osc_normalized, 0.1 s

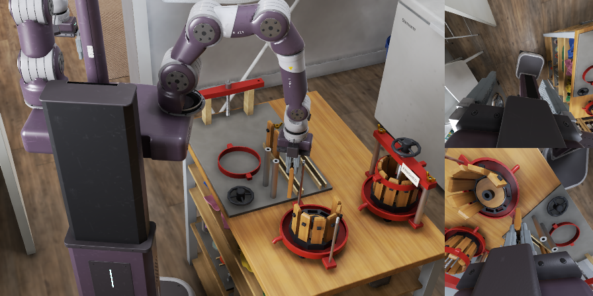R 54 -512 211, 1 -1 -100, 16 99 -1, 11. L 346 225 386, 0 0 -100, 0 -100 0, 94. Base. Camera -1302 -405 1408, 77 6 -64, 8 -100 1

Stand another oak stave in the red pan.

[-0.112, -0.027, -0.041, -0.002, -0.001, -0.045, 1.00, -0.003, 0.001, 0.001, 0.000, 0.000, 0.000, -1.00, 0.000, 0.000, 0.000]
